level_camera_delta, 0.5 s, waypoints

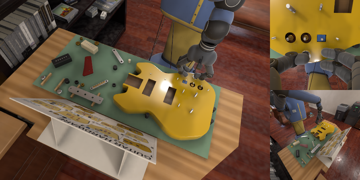R 305 651 495, 0 100 0, -90 1 43, 23, tips 0 -23 156, 15 22 161, -15 22 160. Base. Camera 716, 6 85 52, 100 -8 0

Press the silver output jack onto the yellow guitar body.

R498517501500499501501t500498505i500501500m500500500 B500500500
